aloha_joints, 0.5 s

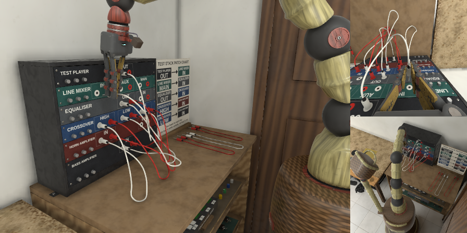R joints -2 22 8 72 -5 67 25, 731 10 335, 17 -7 -98, 36 93 -1, 12. Torso joints 138. Base. Camera 396 724 461, 18 -95 -27, -98 -18 0
[-0.043, 0.393, 0.147, 1.259, -0.084, 1.174, 0.438, 0.09, 0.138, 0.000, 0.000, 0.000]

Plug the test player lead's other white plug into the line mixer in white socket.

[-0.033, 0.440, 0.131, 1.202, -0.082, 1.200, 0.425, 0.00, 0.138, 0.000, 0.000, 0.000]
